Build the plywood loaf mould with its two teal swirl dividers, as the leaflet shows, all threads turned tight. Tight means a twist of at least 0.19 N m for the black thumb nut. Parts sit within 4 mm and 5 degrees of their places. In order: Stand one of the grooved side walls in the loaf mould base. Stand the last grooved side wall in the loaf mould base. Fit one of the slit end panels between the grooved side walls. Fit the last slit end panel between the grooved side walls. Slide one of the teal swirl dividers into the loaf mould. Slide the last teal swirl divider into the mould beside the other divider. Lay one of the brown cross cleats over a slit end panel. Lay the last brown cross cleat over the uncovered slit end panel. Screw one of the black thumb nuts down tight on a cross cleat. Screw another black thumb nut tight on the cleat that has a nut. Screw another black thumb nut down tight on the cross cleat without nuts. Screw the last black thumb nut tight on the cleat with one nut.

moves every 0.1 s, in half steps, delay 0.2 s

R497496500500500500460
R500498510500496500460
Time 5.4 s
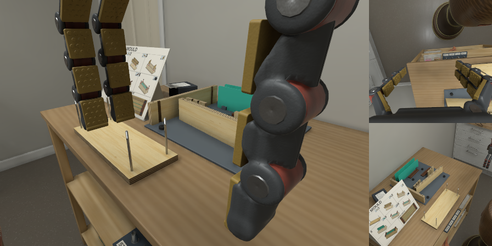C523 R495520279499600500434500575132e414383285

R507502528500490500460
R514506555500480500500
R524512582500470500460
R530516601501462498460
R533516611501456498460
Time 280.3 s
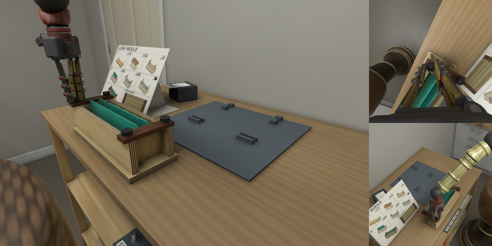C523 R409548416500600499539501592024e423409336

R500496497500572500500
R500496497500528500500
hold
hold
R501496496500500500510
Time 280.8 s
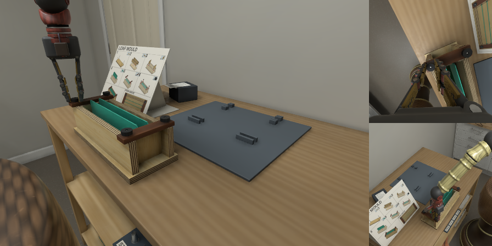C523 R409548416500600500592500539024e423409336

hold
hold
hold
R500496497
hold
R500496497500492500500
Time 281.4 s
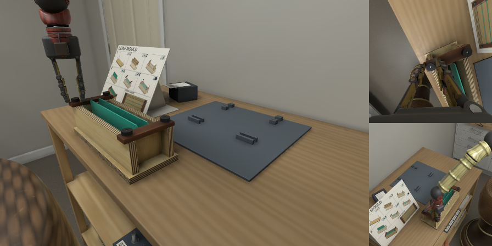C523 R409548416500600500592500539034e423409336

R500496497501450498500
R500496497501404498500
R500496497500382500500
R500496497500378500500
R501496498500376500500
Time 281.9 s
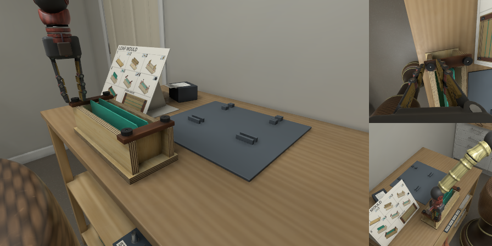C523 R409548416501600500573500568034e423409336

R501496496500376500500
R501496496500376500500
R500496497500376500500
R500496497500378500500
R500498497500378500500
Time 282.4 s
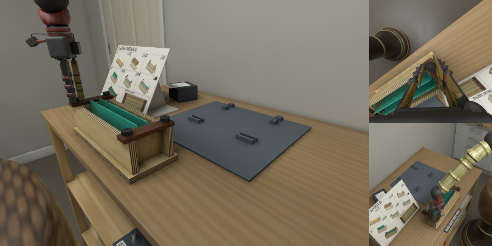C523 R409547416500600500470500595034e423409336

R500498497500376500500
R500496497500384500500
R500494497501426498500
hold
R501496496500496500500
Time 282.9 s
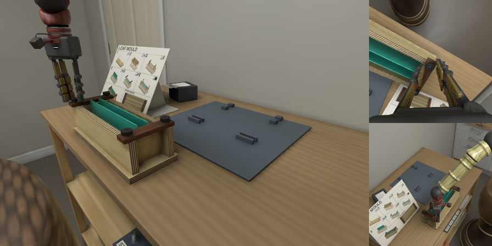C523 R409548416500600500401500517034e423409336

hold
hold
hold
hold
R498496496500500500466
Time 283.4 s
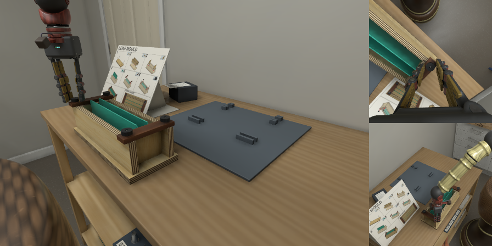C523 R409547416500600500400500504034e423409336

hold
hold
hold
hold
hold
hold
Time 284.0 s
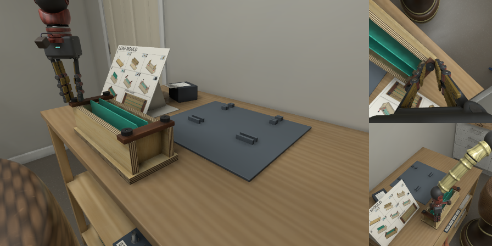C523 R409547416500600500400500504025e423409336

hold
R500496497500524500500
R500496497500564500500
R498496499502594501500
R498496499502604501500
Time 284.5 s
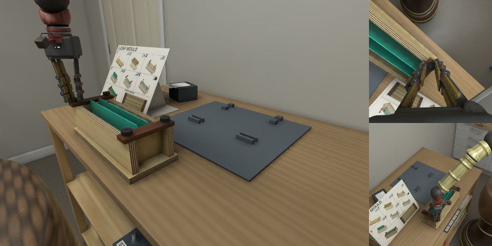C523 R409547416500600500401500510024e423409336

R498496499500606500500
R498496499500606500500
R500496497502606501500
R500496497502606501500
R500496497502606501500
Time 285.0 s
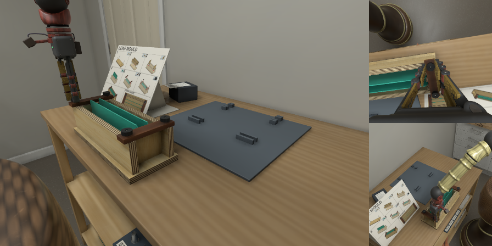C523 R409548416500600499447501585024e423409336

R500496497500604500500
R500496497500604500500
R500496497500606500500
R500496497500586500500
R502496497501544498500
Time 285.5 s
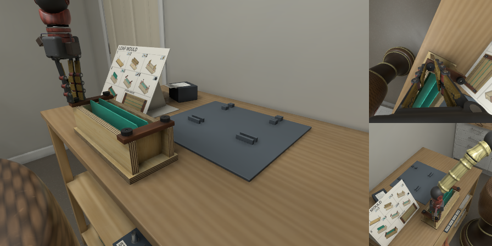C523 R409548416500600499539501592024e423409336

hold
R501496496
R501496496500500500500
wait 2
R501496496500500500518
hold
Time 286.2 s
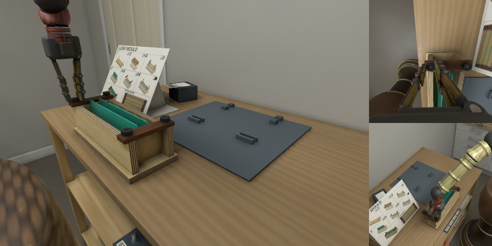C523 R409548416500600500571500571024e423409336

hold
hold
hold
hold
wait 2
R500486497
